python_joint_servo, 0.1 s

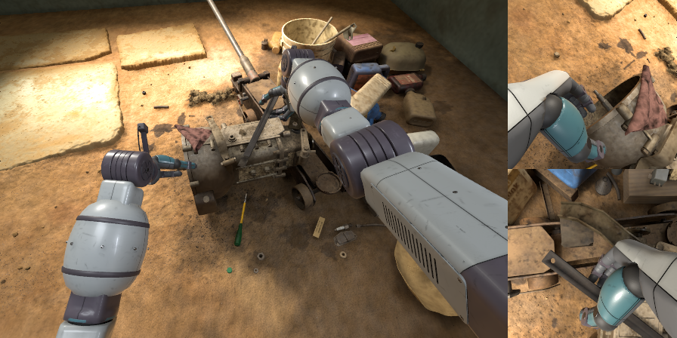R joints 103 7 -17 31 26 -74 114, 1096 -195 264, 37 65 -66, -20 -64 -74, 49, tips 21 23 153, 30 93 155, 6 92 155. L joints 59 13 -12 101 16 -78 100, 849 135 273, 33 -71 -63, -39 -70 59, 59, tips 21 -19 153, 29 -97 155, 6 -98 155. Torso joints 5. Camera 338 -12 929, 58 -9 -81, -16 -99 0
right.servo_j([1.793, 0.129, -0.298, 0.540, 0.449, -1.298, 1.994])
right.gripper.move(0.049)
right.move_thumb(0.021, 0.023, 0.153)
right.move_index(0.030, 0.093, 0.155)
right.move_middle(0.006, 0.092, 0.155)
left.servo_j([1.024, 0.227, -0.212, 1.761, 0.284, -1.355, 1.745])
left.gripper.move(0.059)
left.move_thumb(0.021, -0.019, 0.153)
left.move_index(0.029, -0.097, 0.155)
left.move_middle(0.006, -0.098, 0.155)
torso.move(0.005)

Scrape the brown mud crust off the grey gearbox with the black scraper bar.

right.servo_j([1.768, 0.150, -0.292, 0.606, 0.452, -1.336, 2.000])
right.gripper.move(0.052)
right.move_thumb(0.021, 0.022, 0.153)
right.move_middle(0.005, 0.095, 0.155)
left.servo_j([1.018, 0.243, -0.196, 1.791, 0.303, -1.379, 1.738])
left.gripper.move(0.062)
left.move_thumb(0.022, -0.017, 0.153)
left.move_index(0.029, -0.099, 0.155)
left.move_middle(0.006, -0.100, 0.155)
